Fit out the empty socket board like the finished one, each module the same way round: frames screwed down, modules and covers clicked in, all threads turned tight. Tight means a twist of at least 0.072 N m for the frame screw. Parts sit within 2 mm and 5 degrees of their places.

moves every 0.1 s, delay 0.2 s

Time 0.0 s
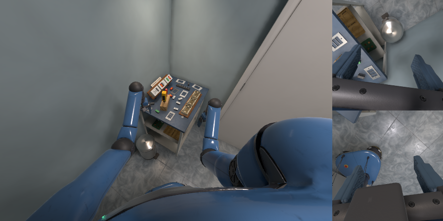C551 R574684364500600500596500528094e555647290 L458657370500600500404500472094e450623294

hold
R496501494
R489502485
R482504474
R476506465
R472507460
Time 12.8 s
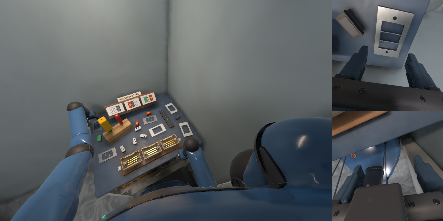C551 R530689302500600500596500528094e558649229 L360682369490597523408500460070e407621287

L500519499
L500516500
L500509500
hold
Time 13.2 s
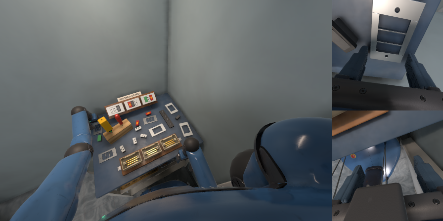C551 R530689302500600500596500528094e558649229 L360691369490597524408500460070e407619288

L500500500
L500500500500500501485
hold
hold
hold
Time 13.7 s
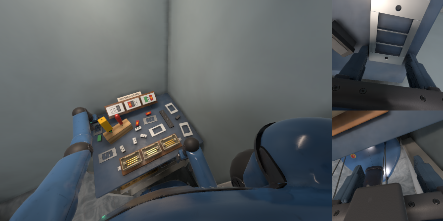C551 R530689302500600500596500528094e558649229 L360691369489597524408499460070e407619288

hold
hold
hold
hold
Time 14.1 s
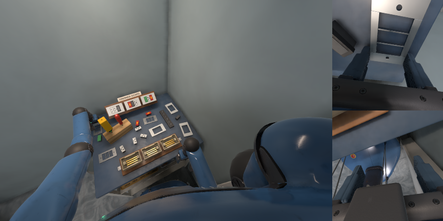C551 R530689302500600500596500528094e558649229 L360691369489597524408499460063e407619288

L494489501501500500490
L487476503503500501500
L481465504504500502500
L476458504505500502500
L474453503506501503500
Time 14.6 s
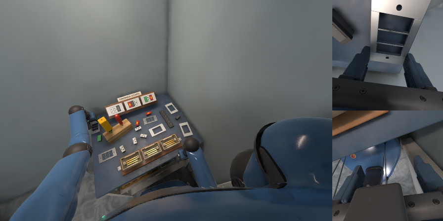C551 R530689302500600500596500528094e558649229 L355682370488595527408499460063e405619287

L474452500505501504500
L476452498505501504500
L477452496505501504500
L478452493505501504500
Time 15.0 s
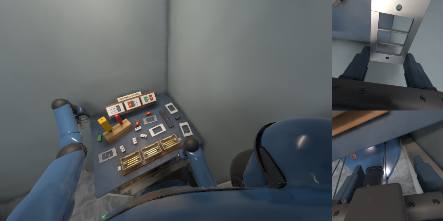C551 R530689302500600500596500528094e558649229 L343661371483592535408498461063e400617286

L480450492506502504500
L487449493506504505500
L496450495505506506500
R501500500 L512456502504509506500
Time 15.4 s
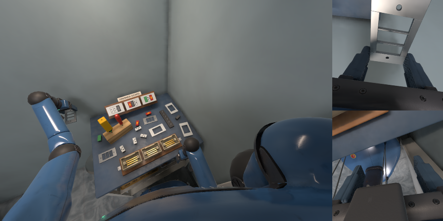C551 R530689302500600500596500528094e558649229 L335639368479587544407495465063e396615284

L529465510503511505500
L541478516502513504500
L548489519501513504500
L550496520501513503500
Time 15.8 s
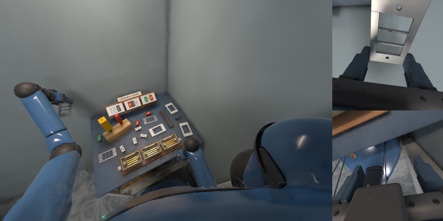C551 R530690302500600500596500528094e558649229 L346624371480583552403489480063e399616286

L551499519501513502500
L552501516500513501500
L553500514500513502500
L553500512501513502500
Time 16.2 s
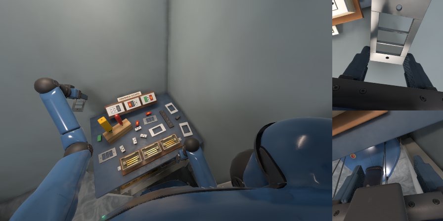C551 R530690302500600500596500528094e558649229 L369623379487582556401485499063e409620289

L553500511501513502500
L554501508500513502500
L554502505500513502500
L554503502500513501500
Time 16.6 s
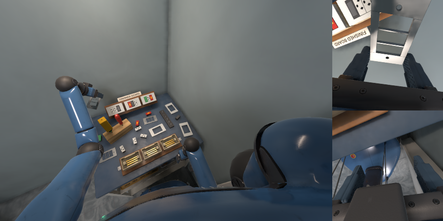C551 R530690302500600500596500528094e558649229 L392623384495581558404481519063e419624290

L554507499500513501500
L553511494499513501500
L551515490498513501500
L548519486497512501500
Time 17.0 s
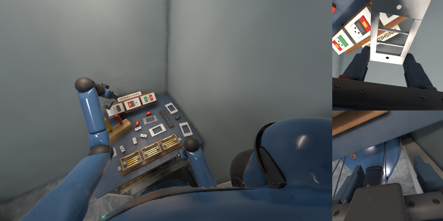C551 R530690302500600500596500528094e558649229 L416627383505581558410479537063e428628288

L545523482496511501500
L542526478496510501500
L539529475495509500500
L536530472494509500500
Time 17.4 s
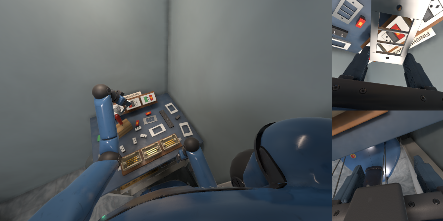C551 R530690302500600500596500528094e558649229 L436636375513584552418480553063e437635281

L534531469494509500500
L532530468494509501500
L531529466494509501500
L530527464494510501500
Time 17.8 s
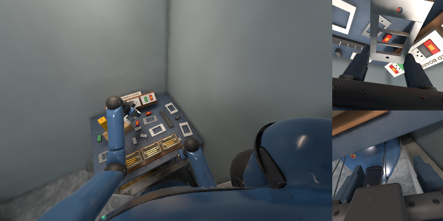C551 R530690302500600500596500528094e558649229 L450648364518588544425484564063e441641274

L528526462493510501500
L526526460493509501500
L525525458494509501500
L523523456494510501500
